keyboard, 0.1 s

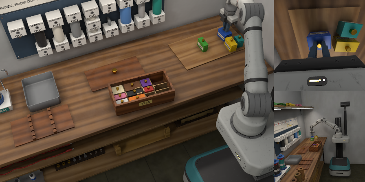R 486 1387 1566, -1 100 0, 46 0 -89, 14. Base. Camera 1463, -2 78 62, 100 3 0

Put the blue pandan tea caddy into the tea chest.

> r10 x7
